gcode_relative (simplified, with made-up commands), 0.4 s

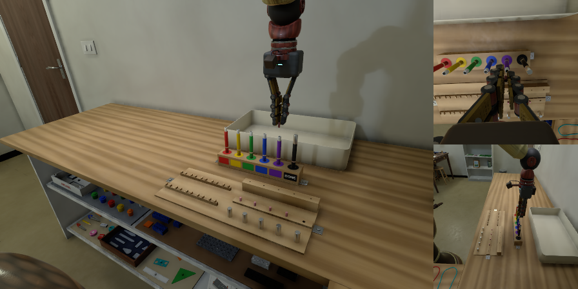R 772 -154 191, 0 0 -100, -19 -98 0, 5. Base. Camera 100 -235 436, 83 35 -44, 36 -93 -7

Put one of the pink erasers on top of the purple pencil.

G91 G1 X0.2 Y-2.3 Z-22.8 A-0.1 B-0.3 C0.0 S0.0
